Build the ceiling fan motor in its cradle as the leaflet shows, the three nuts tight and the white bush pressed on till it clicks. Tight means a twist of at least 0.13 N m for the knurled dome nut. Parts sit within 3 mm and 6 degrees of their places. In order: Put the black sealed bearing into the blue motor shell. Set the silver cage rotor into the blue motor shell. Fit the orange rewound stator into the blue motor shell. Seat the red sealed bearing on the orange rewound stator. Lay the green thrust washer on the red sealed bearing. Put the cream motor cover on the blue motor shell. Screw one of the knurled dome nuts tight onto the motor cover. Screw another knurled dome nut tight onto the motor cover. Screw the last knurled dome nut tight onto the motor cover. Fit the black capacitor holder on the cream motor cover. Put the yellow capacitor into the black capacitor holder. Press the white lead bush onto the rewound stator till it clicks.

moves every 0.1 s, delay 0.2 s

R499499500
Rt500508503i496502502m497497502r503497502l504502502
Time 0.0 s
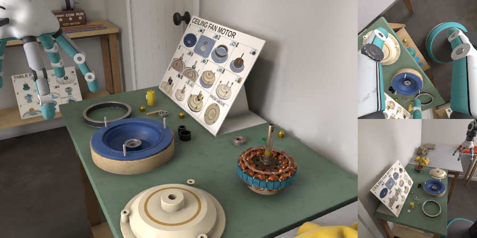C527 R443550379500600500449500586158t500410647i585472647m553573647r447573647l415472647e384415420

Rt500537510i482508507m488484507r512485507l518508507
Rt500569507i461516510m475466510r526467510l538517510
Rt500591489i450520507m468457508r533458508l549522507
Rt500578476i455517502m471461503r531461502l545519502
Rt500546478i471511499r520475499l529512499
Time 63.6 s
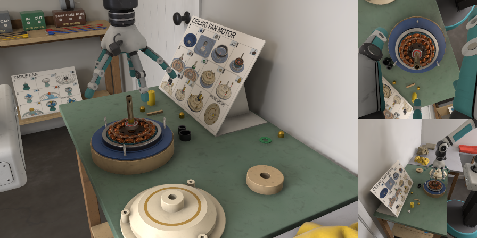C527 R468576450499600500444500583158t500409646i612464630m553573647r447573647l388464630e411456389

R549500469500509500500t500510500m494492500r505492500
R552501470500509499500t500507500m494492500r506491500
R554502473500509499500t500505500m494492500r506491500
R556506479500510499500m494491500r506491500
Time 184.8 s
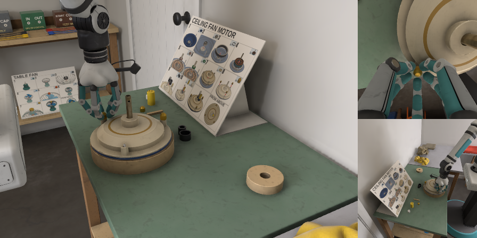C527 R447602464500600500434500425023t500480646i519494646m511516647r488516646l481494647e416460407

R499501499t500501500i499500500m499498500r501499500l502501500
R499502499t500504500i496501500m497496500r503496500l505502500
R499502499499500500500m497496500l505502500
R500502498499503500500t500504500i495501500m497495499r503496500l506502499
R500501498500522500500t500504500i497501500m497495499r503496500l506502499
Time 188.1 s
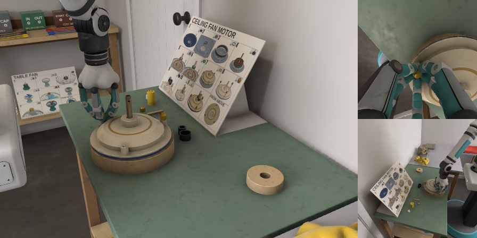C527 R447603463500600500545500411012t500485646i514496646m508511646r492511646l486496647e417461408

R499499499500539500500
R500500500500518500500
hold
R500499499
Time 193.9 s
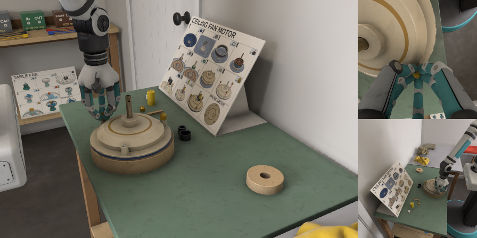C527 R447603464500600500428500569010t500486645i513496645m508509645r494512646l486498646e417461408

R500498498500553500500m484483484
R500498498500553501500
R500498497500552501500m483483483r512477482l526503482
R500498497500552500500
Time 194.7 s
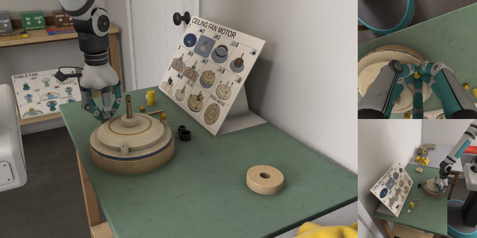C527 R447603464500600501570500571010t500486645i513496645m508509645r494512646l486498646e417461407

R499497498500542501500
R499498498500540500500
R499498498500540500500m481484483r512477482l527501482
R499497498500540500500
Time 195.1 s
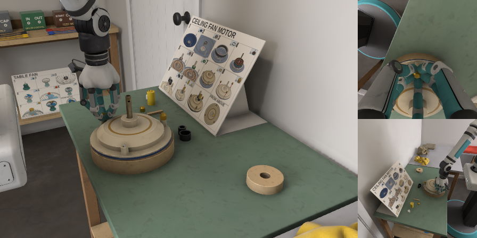C527 R447603464500600501600500505010t500486646i513496645m509509645r494512646l486498646e417461408

R499497498500539500500t501517489m480485483l527499483
R499497499500539500500
R499497499500540500500t501518489i477510483m478487483r509477483l526497483
R499497499500540500500i478512483m477488483l526495483
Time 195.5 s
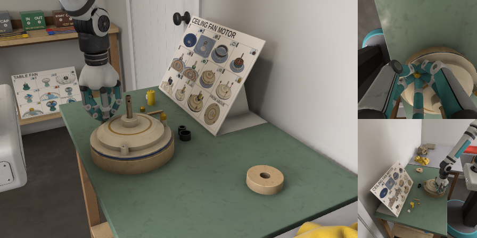C527 R447603463500600500582500442010t500485646i513494646m510508645r495512645l487500645e417461407

R499497499500540500500t501518489i480513484m476489484r506476484l527492483
R499497499500540500500t501518489i482516485m476490484r505475484l529489483
R499497499500540500500t501517489i483518486m476490484r503474484l529491482
R499497498500540500500t501517489i485519486m475490484r500473485l529491482
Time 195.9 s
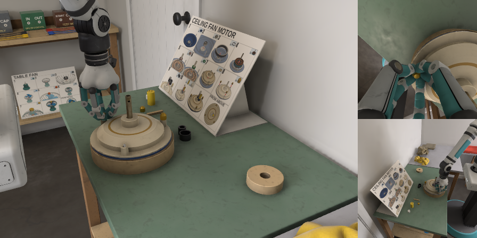C527 R447603464500600500535500406010t500486645i509491644m511507645r499513645l486501646e417461408

R499497498500536500500t501517489i485520486r499472485l529490482
R499497499500522500500t501517489i486522486m474491484r497472484l530489481
Rt501518489i487523486m474492484r496471484l530487481
R500497499500502500500t502518488i487524486m473493484r495471484
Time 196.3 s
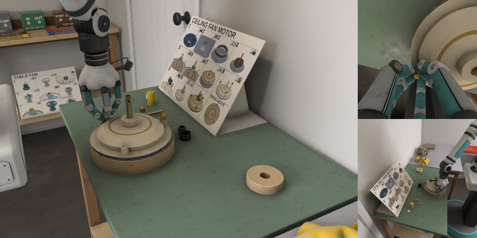C527 R447603464500600500479500402010t500486645i508490644m511506644r501513644l486500646e417461408

Rt502518489i488525486r495470484l531486481
Rt501513492i488516490m482491489r499478489l524494486
R499496499t500504498i497505498m494498498r500494498l507498497
R499492499t500499500i501500500m501500500r500501500l500499500
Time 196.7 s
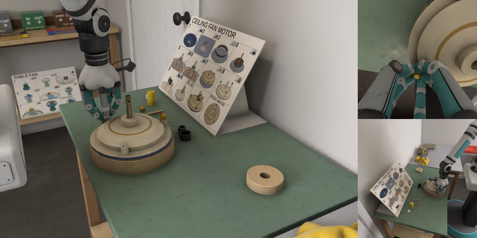C527 R447603463499600500473500404010t500486646i508490644m511506644r501513644l486500646e417461408

R500481498m500501500r499500500l499499500
R500472498t500499499i500500499r499500499
R499481498t500497500i504500500m501504500r494503500l497498500
Rt500493500i509501501m502509501r489505501l493495500
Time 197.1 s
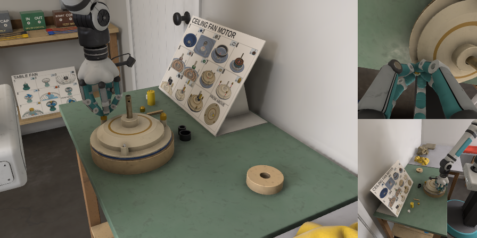C527 R447598464500600500472500404012t500485646i510490645m512506645r501513644l485500646e415460405

Rt500491501i512502502m503512502r487507502l491494501
Rr490505502l493495501
Ri506501501m502506501r494503502l496497501
R501498501500496500500t500502500i501502500m499501500r498499501l501499500
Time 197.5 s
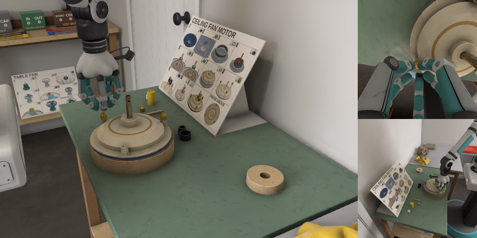C527 R447595463500600500472500404023t500479646i517491645m513514645r492517645l480496646e414458402

R505496509500480500500t500504499i494503498m495495498r502495499l506501498
R508494518501465500500t500501500i499501500m499499500r500498500l502500500
R509494521501459500500t500502499i497501498m498497498r502496498l504501498
R510495521500457499500t500500501i502500501m501502501r499501501l499499501
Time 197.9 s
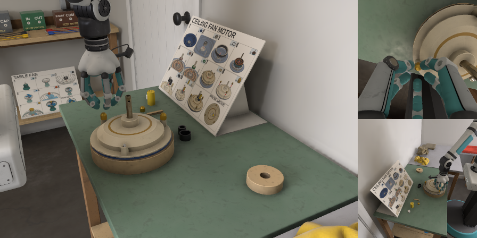C527 R448594466500600500492500400026t500478646i520493646m512516646r488517646l480494646e414459403

R510498522500457499500
R509501522500457500500
R510503522500457500500
R510505522501458500500
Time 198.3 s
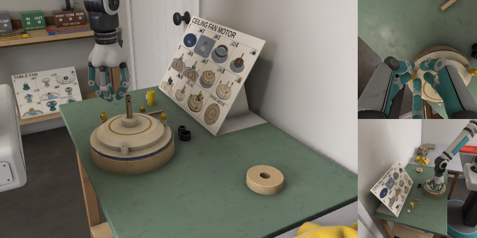C527 R452593475500600500547500411026t500478647i520494646m512517646r488517646l480493646e417461409

R510506522501458500500
R510506522501457500500
R510506522500457500500
R510506522500457500500
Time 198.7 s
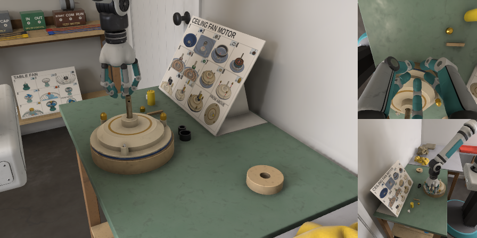C527 R457596487500600500594500465027t500478647i521494646m513518646r487518647l479493647e421466417

R510507522501457500500
R510508521501458500500
R510509520501458499500
R509509520501457499500
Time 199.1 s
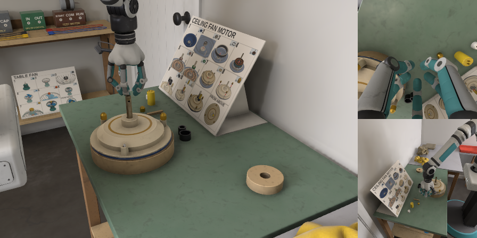C527 R461599497499600500596501529027t500478647i521494646m513518646r487518647l479493647e425472425

R509510520500457500500
R509510519500458500500
R508511517501461500500
R506509514501467500500
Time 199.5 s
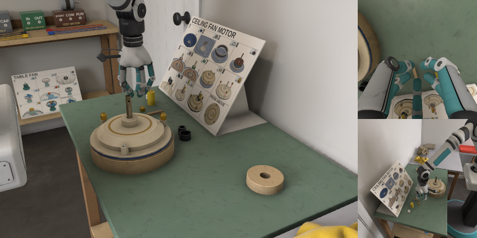C527 R466604507500600500559501581027t500478647i521494646m513518646r487518647l479493647e429479433

R503505507501481499500
hold
hold
R500498499500500500500
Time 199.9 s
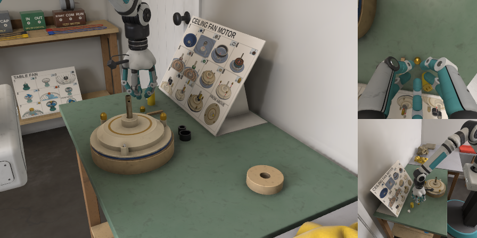C527 R468608512500600500523500597027t500478647i521494646m513518646r487518647l479493647e431484438

R500499499
hold
R500502499
R500513499500501500500
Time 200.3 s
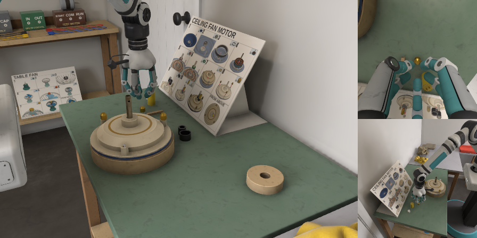C527 R468608512500600500523500597027t500478647i521494646m513518646r487518647l479493647e431484438

R499523499
R499524500
R499519500
R499515499
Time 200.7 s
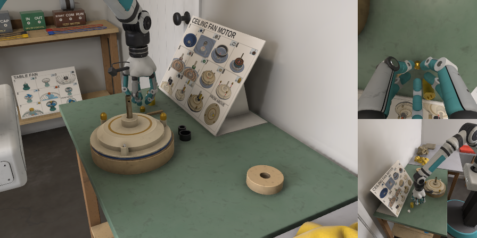C527 R468613512500600500524500597027t500478647i521494646m513518646r487518647l479493647e432487440

R499511498
R499505498
hold
hold
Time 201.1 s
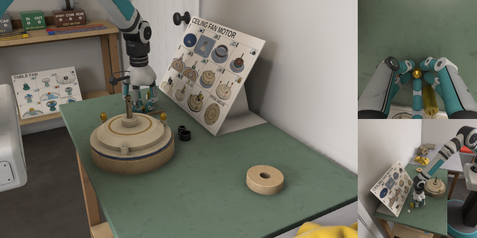C527 R468621512500600500524500597027t500478647i521494646m513518646r487518647l479493647e433491443

R500499499t500501500r501499500
Rt500504500i497501500m498497500r503496500l503501500
Rt500506500i496501500m498496500l505502500
Ri495501500m497496500r503495500
Rt500506500i495501500m497496500r504495500l505502500
Rt500506500i495502500m497496500r504495500l505502500
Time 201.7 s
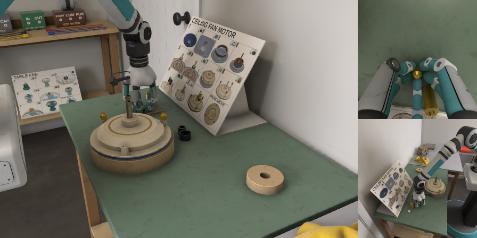C527 R468621512500600500524500597022t500481647i519494647m511516647r489515647l481494647e433491443

Rt500506500i495502500m497496500r504495500l505502500
Rt500502499i498501499m499499499r502497498l502501499
R499498499t500505496i494502496m496495496r505493495l506502496
R499493499t500509494i489503493m493491493r508489492l511503493
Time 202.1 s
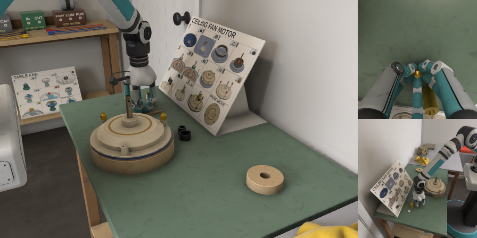C527 R468621512500600500524500597014t500486648i515495647m509513647r491512648l485495647e433491443

R499486499m493490493r508489492
R500481499m493491494
R500484499
R500492499
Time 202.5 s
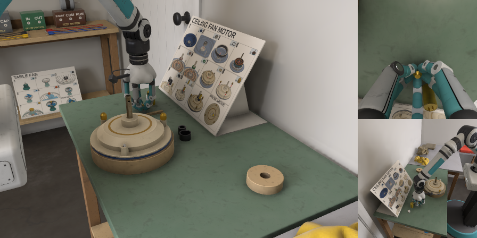C527 R468618512500600500524500597012t500487647i514496646m509512646r492511647l486496647e433489442

hold
hold
R498497497500498500500
R488490486500489500500
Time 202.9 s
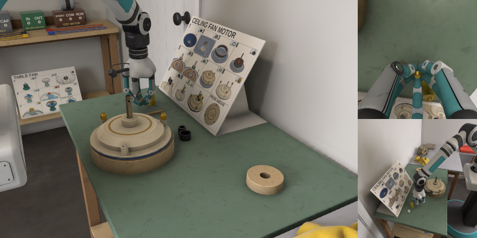C527 R468615512500600500524500597012t500486647i514496646m509512646r492511647l486496647e432488441

R477482474500479500500
R469476464500472500500
R466473460500468500500
R466473457500465500500
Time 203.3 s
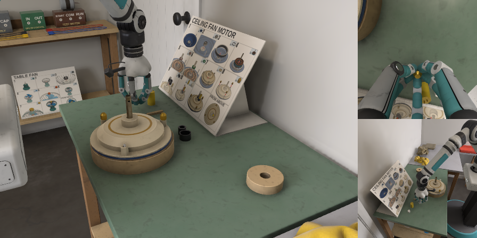C527 R463611507500600500508500600012t500486647i514496646m509512646r492511647l486496647e429482436

R467473454499464500500
R472475450499464500500
R479477447499464500500
R487480444499464500500
